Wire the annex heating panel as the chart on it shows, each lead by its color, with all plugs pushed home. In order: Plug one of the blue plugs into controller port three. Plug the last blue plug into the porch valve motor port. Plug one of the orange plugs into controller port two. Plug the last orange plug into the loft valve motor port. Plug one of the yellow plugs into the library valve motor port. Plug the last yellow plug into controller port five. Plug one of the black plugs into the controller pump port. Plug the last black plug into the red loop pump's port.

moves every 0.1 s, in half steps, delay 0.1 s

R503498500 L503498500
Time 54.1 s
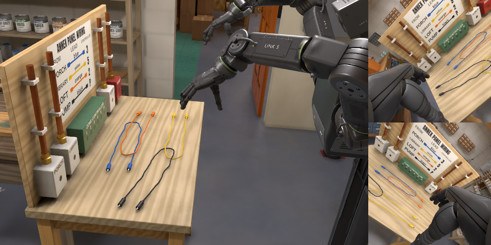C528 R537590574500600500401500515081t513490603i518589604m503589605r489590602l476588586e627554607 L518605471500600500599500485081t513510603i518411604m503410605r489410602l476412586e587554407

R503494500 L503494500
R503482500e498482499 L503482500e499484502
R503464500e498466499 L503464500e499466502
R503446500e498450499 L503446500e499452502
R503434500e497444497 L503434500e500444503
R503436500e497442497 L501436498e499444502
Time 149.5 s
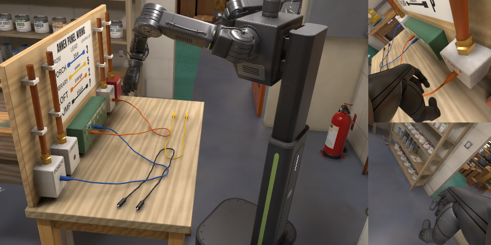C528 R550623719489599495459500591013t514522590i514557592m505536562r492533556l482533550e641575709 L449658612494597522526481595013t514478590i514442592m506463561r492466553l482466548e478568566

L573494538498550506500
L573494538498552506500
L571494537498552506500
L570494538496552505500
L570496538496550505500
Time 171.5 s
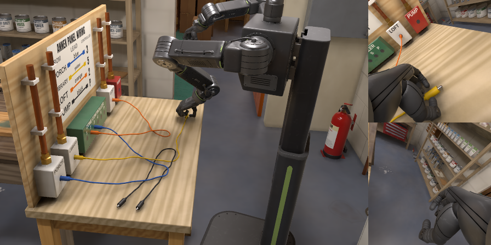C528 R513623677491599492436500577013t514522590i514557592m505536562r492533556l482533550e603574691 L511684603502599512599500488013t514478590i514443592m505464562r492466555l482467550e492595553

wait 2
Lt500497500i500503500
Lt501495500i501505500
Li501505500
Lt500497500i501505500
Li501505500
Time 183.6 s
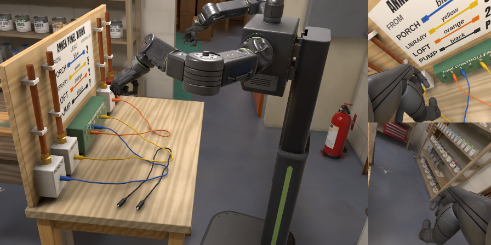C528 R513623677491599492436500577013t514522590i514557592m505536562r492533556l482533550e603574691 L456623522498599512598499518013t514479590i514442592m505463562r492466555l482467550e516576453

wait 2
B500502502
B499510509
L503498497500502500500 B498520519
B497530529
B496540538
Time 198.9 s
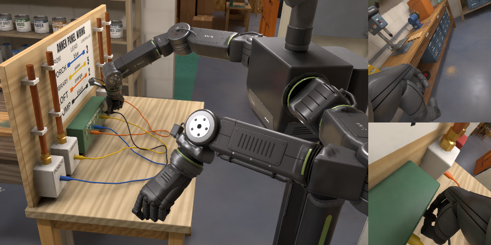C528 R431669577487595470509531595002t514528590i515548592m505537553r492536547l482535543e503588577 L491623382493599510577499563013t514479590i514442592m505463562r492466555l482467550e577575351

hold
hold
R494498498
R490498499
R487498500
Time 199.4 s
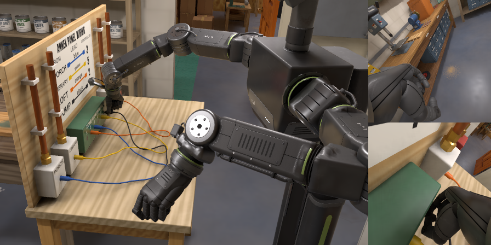C528 R431669577487595470509531595002t513528590i515548592m505537553r492536547l482535543e503589576 L491623382493599510577499563013t514479590i514442592m505463562r492466555l482467550e577575351

R486498498
R484498497t506518490i505481486
R481498497
hold
hold
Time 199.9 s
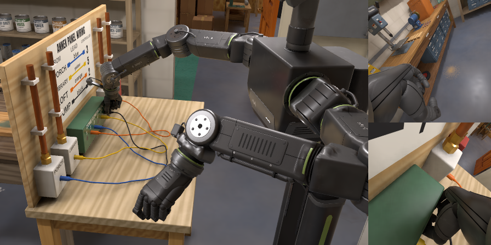C528 R429670577487595471509531595002t513528590i515548592m505537553r492536547l482535543e502590574 L491623382493599510577499563013t514479590i514442592m505463562r492466555l482467550e577575351

Rt504519489
hold
hold
R497498500t502510495i502489494
R502498501t501500500i500499500
R506492502t501499500i500501500
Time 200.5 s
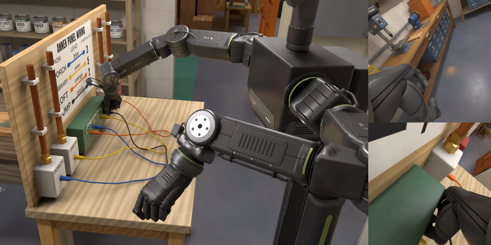C528 R429669577487595471509531595003t512528590i515549593m505537553r492536547l482535543e502590574 L491623382493599510577499563013t514479590i514442592m505463562r492466555l482467550e577575351

R510486503t501498500i500501500
R520470504t501498500i500501499
R533454504t500497500i500502499
R547442490502496501500t500497500i499505499m500499504r500500501l500499503
R554438470503490500500t501498500m500500505r500498505
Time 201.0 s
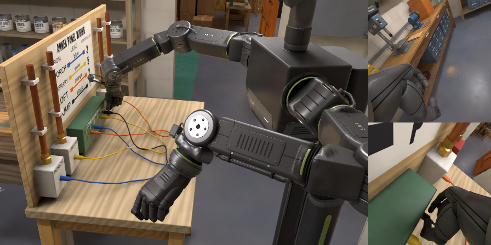C528 R433664577487595471508530595008t513524590i515553592m505537554r492536548l482535543e506585580 L491623382493599510577499563013t514479590i514442592m505463562r492466555l482467550e577575351

R554448436504480501500m500500505r500499504l501498503
R552462408506472502500m500500505l501499504
R550478385507466504500m500500504r500500502e507472504
R549488374507464504500m500500503
R549496368506462505500r500500502l500500502
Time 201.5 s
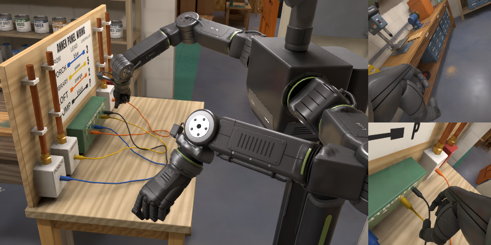C528 R443656560489596473490526596010t514523590i514555592m505537561r492534553l482533549e510578584 L491623382493599510577499563013t514479590i514442592m505463562r492466555l482467550e577576351

R549498366506462505500r500500502
R549498366506462505500
R549500366507462504500t501500500
R549500366507462504500r500499501e455488438
R549500366507462504500e451478424
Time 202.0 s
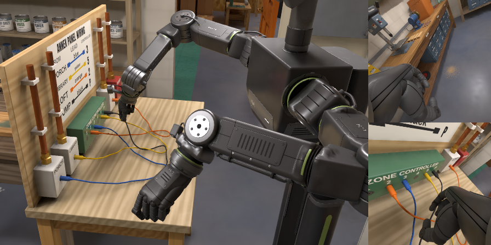C528 R452656533493597476465520592010t514523590i514555592m505537562r492534555l482533550e504576577 L491623382493599510577499563013t514479590i514442592m505463562r492466555l482467550e577576351

R547498367506462505500e450470410
R549498368506462505500e452462399
R549498368506460505500e456462389
R549498368506460505500e461470383
R549500368509462505500e467468372
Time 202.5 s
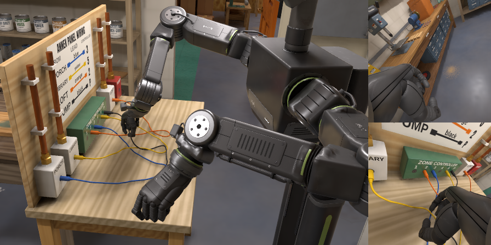C528 R461656506495598480441513580010t515523590i514555592m505537562r492533556l482533550e495569557 L491623382493599510577499563013t514479590i514442592m505463562r492466555l482467550e577576351

R548500370508462506500e474478373
R548498370506462505500e484478368
R548500370507462504500e491486372
R547510374507462504500e496500375
R546524381508462506500
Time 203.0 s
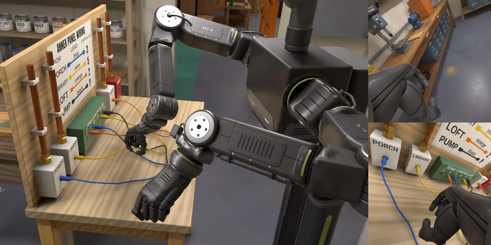C528 R470657480496599485422507562010t515523590i514555592m505537562r492533556l482533550e491566531 L491623382493599510577499563013t514479590i514442592m505463562r492466555l482467550e577576351

R540548395506462505500
R535570409506462505500
R529578425506466505500
R524574441505472504500e500580450
R517552465502480504500e498566477
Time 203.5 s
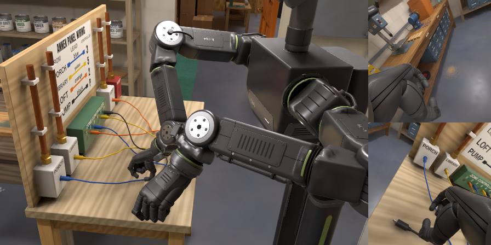C528 R477669462496599489409501542010t515523590i514555592m505537562r492533556l482533550e491576513 L491623382493599510577499563013t514479590i514442592m505463562r492466555l482467550e577576351

R509530484
hold
hold
hold
hold
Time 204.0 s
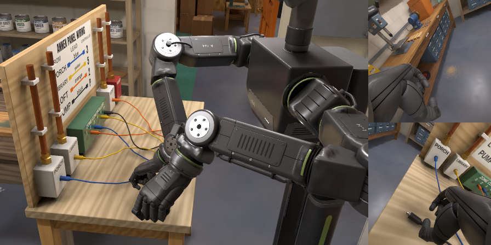C528 R478673459496599489407500537010t515523590i514555592m505537562r492533556l482533550e491581512 L491623382493599510577499563013t514479590i514442592m505463562r492466555l482467550e577575351

hold
hold
R500498506
hold
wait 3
R500508500500502500500t500498501i500502500
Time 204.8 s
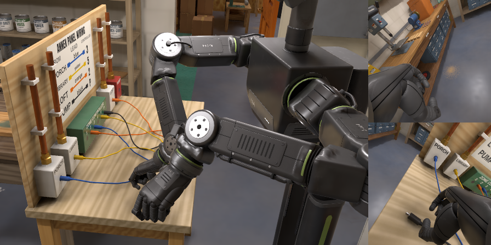C528 R477673460496599489407500537010t515523590i514555592m505537562r492533556l482533550e491581512 L491623382493599510577499563013t514479590i514442592m505463562r492466555l482467550e577575351

R500516497
R499532492500504500500e502540491 Le496498502
R498542490500506500500e501560498
R496546489e503568500
R498542493e504560498
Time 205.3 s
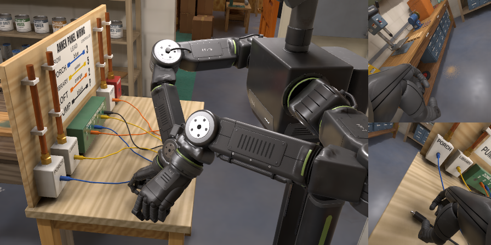C528 R477679458496599489408500540013t515522591i514557592m505537562r492533556l482533550e491589512 L491623382493599510577499563013t514479590i514442592m505463562r492466555l482467550e577575351

R500534497499502502500
R500522500
R502512501
hold
hold
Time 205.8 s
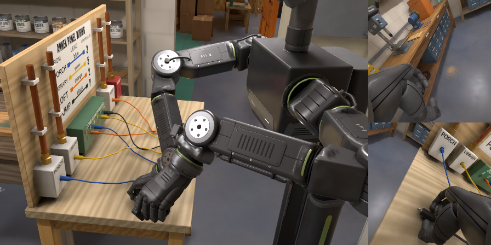C528 R476684457495599489409500541013t515522591i514557592m505537562r492533556l482533550e492594511 L491623382493599510577499563013t514479590i514442592m505463562r492466555l482467550e577575351

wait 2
Rt500506499i501495500
hold
Ri500495500
Ri500495500
Ri500495500
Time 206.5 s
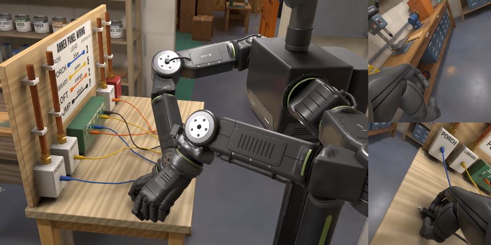C528 R477684457495599489409500541005t515527590i515552592m505537562r492533556l482533550e492594511 L491623382493599510577499563013t514479590i514442592m505463562r492466555l482467550e577575351

Rt500497500i500499499
Rt500500499i500498498m500500499r500500499l500500499
Rt500502498i500497498m500500497r500500497l501500498
Ri501496499
Rt501503499i501496499m500500497r500500497l501500498
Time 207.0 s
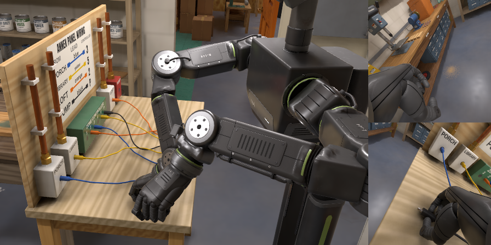C528 R476684457495599489409500541005t515526589i515549591m506537560r492533554l482533549e492594511 L491623382493599510577499563013t514479590i514442592m505463562r492466555l482467550e577575351

Rm500500497l500500498
Rt500504499r500500498l500500498
Ri500496498m500500497r500500498l500500498
hold
hold
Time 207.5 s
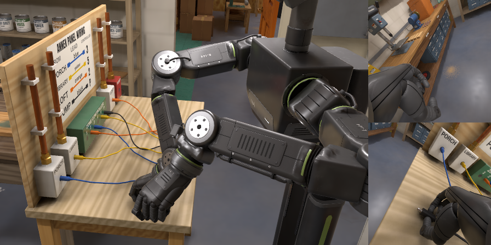C528 R476684457495599489409500541004t515526590i515548591m506537556r492533550l482533546e492594511 L491623382493599510577499563013t514479590i514442592m505463562r492466555l482467550e577575351

R500492503t501509497i502492496r500501499l500501499
R502482504500502500500t502516493i503486492
R505460510498504499500t503519489i504482488m500501499
R508436515498508499500r500501499l500501499e494446508
R514410527497514497500t502519489i504481487m500501499e496402507
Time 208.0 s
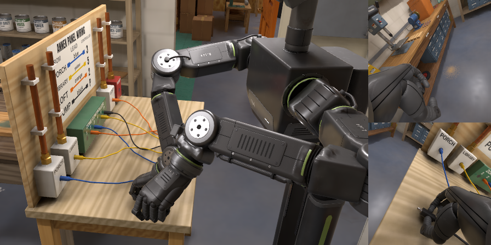C528 R477681458495599489409500542003t515528590i515548592m506537554r492534549l482534545e491591513 L491623382493599510577499563013t514479590i514442592m505463562r492466555l482467550e577575351

R522394539497522497500m500500499r500501498l500501499e504372501
R532394558497526495500e508370515
R539406575497530495500e513378524
R549432597497532495500e514400536
R556456613497532495500e509426555
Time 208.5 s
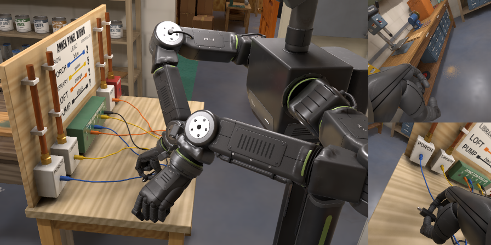C528 R482662467495599486417504555002t515528590i516548592m506538553r492535547l482535543e492567516 L491623382493599510577499563013t514479590i514442592m505463562r492466555l482467550e577575351

R560474624497532495500e504452566
R559482631497532495500
R548488635497532495500e507466582
R534494639497532495500e514460583
R517496641497532495500e518464596
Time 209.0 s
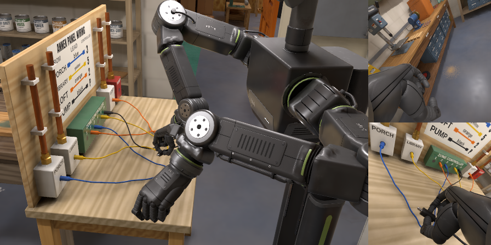C528 R492657491495599484430508571002t515528590i516548592m506538553r492535547l482535543e493558532 L491623382493599510577499563013t514479590i514442592m505463562r492466555l482467550e577575351

R500498642497532495500e521480620
R475500634495532496500e527510654
R453504626495532496500e535534672
R431506618495532496500e544546664
R415506612497532495500e550544639
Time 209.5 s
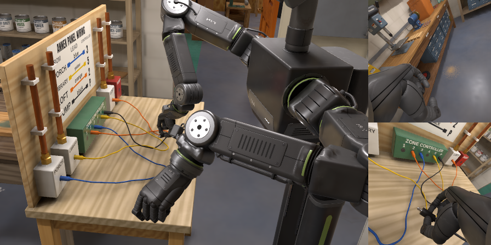C528 R488656517494598481448513584002t515528590i516548592m506538553r492535547l482535543e499559561 L491623382493599510577499563013t514479590i514442592m505463562r492466555l482467550e577576351

R405506606497532495500e549544615
R401506605495532496500
R398506602497530497500
R396506603497530497500e527538549
R398504602496530499500e519540537
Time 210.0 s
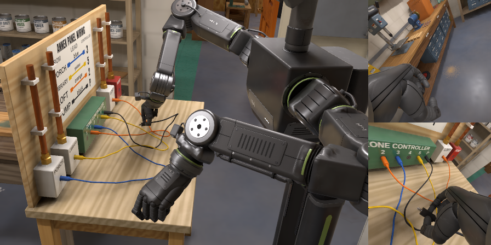C528 R469658538494598479467518593002t515528590i516548592m506538553r492535547l482535543e508567579 L491623382493599510577499563013t514479590i514442592m505463562r492466555l482467550e577575351

R399504600496530499500e512546529
R409504591496528499500i504481485r499501499l500500499e504542517
R424502577497524497500e494528500
R450500552e493518496
R474498528499508502500e494506495
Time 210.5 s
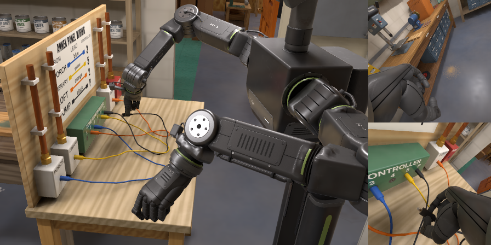C528 R450659556493597478486521597002t515528590i516548592m506538553r491536547l482535543e509574582 L491623382493599510577499563013t514479590i514442592m505463562r492466555l482467550e577576351

Re495504496
hold
hold
hold
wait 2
R501500498
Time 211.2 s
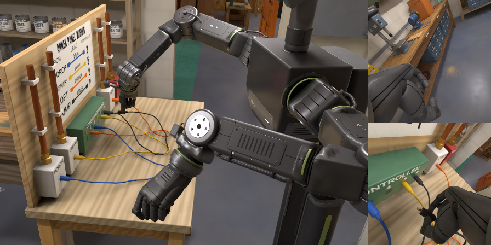C528 R448659558492597478488521597002t515528590i516548592m506538553r491536547l481535542e509574582 L491623382493599510577499563013t514479590i514442592m505463562r492466555l482467550e577576351

R503500497
hold
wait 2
B500499499
B502492493
B506480482
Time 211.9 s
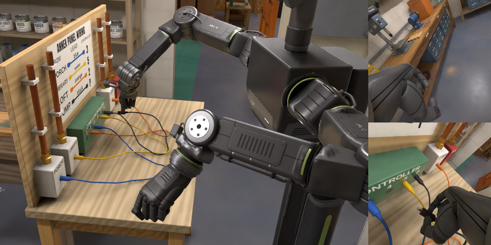C528 R448659558491597478488521597002t515528590i516548592m506538553r491536547l481535542e509574584 L491623382493599510578499563013t514479590i514442592m505463562r492466555l482467550e576576353

B509466471
B512455461
B513447454
B514444451
B514446453
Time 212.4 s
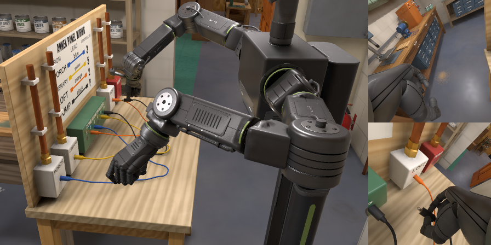C528 R450660599489597479501521598002t515528590i516548592m506538553r491536546l481535542e516574619 L469623419494599511585499552013t514479590i514442592m505463562r492466555l482467550e547575380

Rt503518490 B512452458
B509462466
B507474477
B503488490
hold
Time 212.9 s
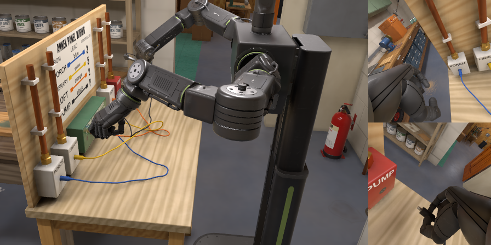C528 R459660636486597480514522597002t516528590i516548592m506538553r491536546l481535542e524574643 L454623456496599511591500541013t514479590i514442592m505463562r492466555l482467550e530576402

hold
hold
hold
hold
R502500504500500500500
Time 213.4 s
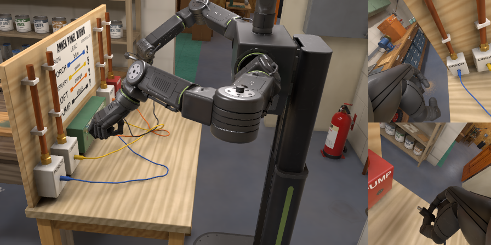C528 R459659635486597481514521597002t516528590i516548592m506538553r491536546l481535542e524574643 L454623454496599512591499541013t514479590i514442592m505463562r492466555l482467550e530576402

hold
hold
hold
hold
hold
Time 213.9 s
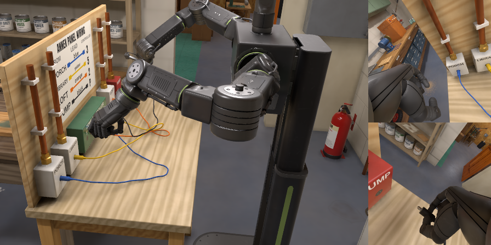C528 R459659635486597481514521597002t516528590i516548592m506538553r491536546l481535542e524574643 L454623454496599511591499541013t514479590i514442592m505463562r492466555l482467550e530576402

R502506501
R501514498
R501522498
R500526497
R501520498e496516499
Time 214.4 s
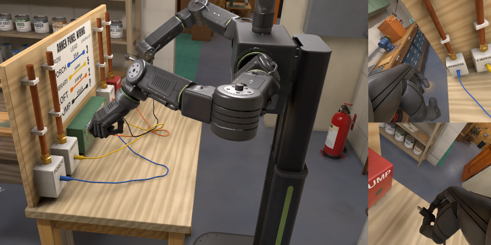C528 R459661635486597481514521597002t516528590i516548592m506538553r491536546l481535542e522575642 L454623454496599511591499541013t514479590i514442592m505463562r492466555l482467550e530576402

hold
R503504500
hold
hold
hold
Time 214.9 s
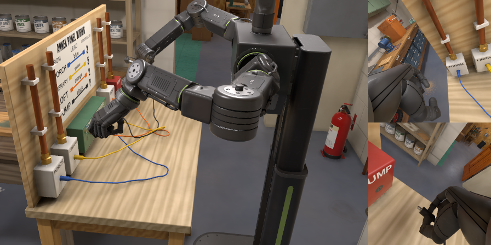C528 R459664635486597481514521597002t516528590i516548592m506538553r491536546l481535542e522577642 L454623454496599511591499541013t514479590i514442592m505463562r492466555l482467550e530576402

hold
hold
hold
hold
hold
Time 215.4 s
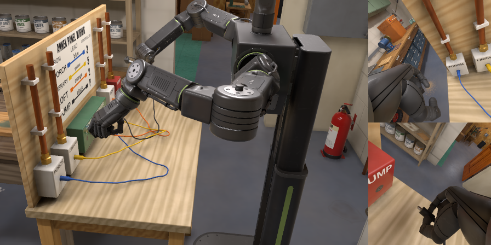C528 R459664635486597481514521597002t516528590i516548592m506538553r491536546l481535542e522577642 L454623454496599511591499541013t514479590i514442592m505463562r492466555l482467550e530576402

hold
hold
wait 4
Rt500518490i504481484
hold
R496500502500498500500
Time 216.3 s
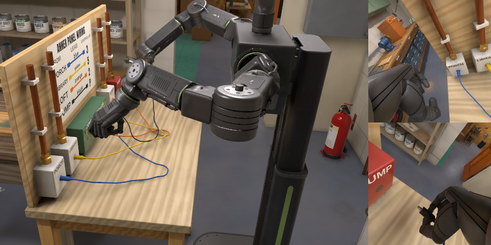C528 R459664635486597481514521597003t516528590i516548592m506538553r491536546l481535542e522577642 L454623454496599511591499541013t514479590i514442592m505463562r492466555l482467550e530576402

R485504503500494500500
R465512504502488501500e481522489
R442522506500480503500e467534480
R425528507502478504500e461550475
R421526509502478504500e458546469
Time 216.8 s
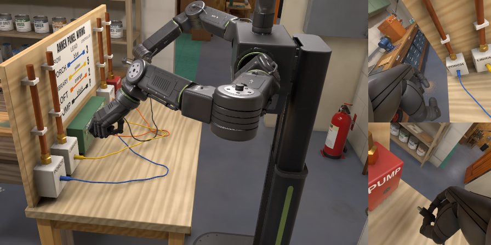C528 R452666635487597480507521598003t516528590i516548592m506538553r491536546l481535542e518581640 L454623454495599511591499541013t514479590i514442592m505463562r492466555l482467550e530575402

R431520507502482504500e459538465
R448512506e465528470
R466504503
hold
hold
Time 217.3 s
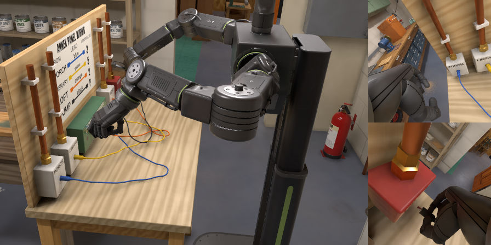C528 R440669636488597480498520598003t516528590i516548592m506538553r491536546l481535542e512586635 L454623454496599511591499541013t514479590i514442592m505463562r492466555l482467550e530576402

hold
R500498500
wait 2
R497500500
R493500502501498498500
R490500502
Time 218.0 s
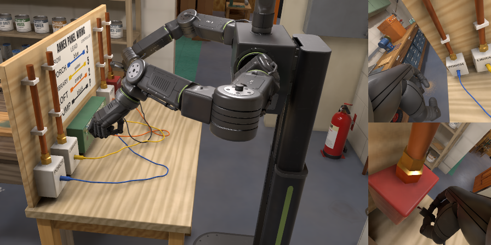C528 R439670636487597480497520598003t515528590i516548592m506538553r491536546l481535542e512587634 L454623454496599511591499541013t514479590i514442592m505463562r492466555l482467550e530576402

R492498501
R492498501
R492498501
hold
hold
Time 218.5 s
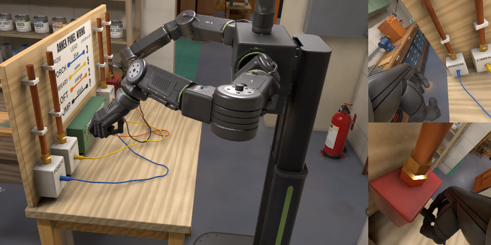C528 R438670637488597480497520598003t515528590i516548592m506538553r491536546l481535542e510587633 L455623455495599511591500541013t514479590i514442592m505463562r492466555l482467550e530576402

hold
hold
hold
R494498498
R490498497
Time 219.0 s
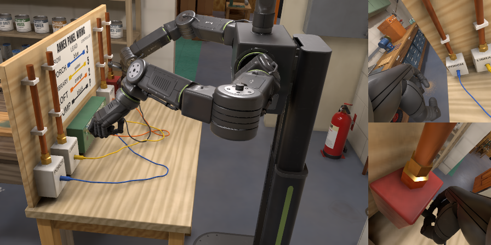C528 R437670637488597480497520598002t514528590i516548592m506538553r491536546l481535542e510587633 L455623455496599511591499541013t514479590i514442592m505463562r492466555l482467550e530576402

R487498497
R485498496
R484498497
R483498496
hold
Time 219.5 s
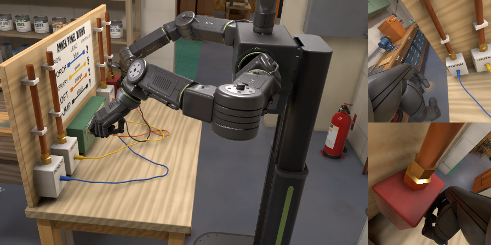C528 R436670637488597480497520598002t512528590i515548592m506538553r491536546l481535542e509588631 L455623455495599511591500541013t514479590i514442592m505463562r492466555l482467550e529575403

hold
Rt506519489i504482487
hold
hold
R494498498500500500500t503510495i502490494
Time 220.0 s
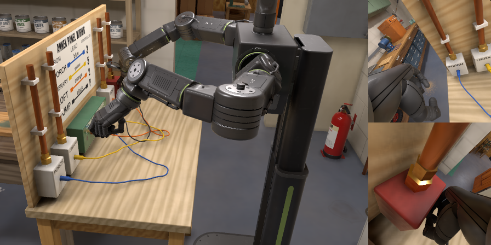C528 R436670637488597480497520598002t511528590i515548592m506538553r491536546l481535542e509588631 L455623455495599511591500541013t514479590i514442592m505463562r492466555l482467550e529575403

R500500500t500499500i500499500
R502500501i500501500
Rt501499500i500501500
R506498500498510499500t501498499i500501499
R510498498498520499500t501497500i500502499
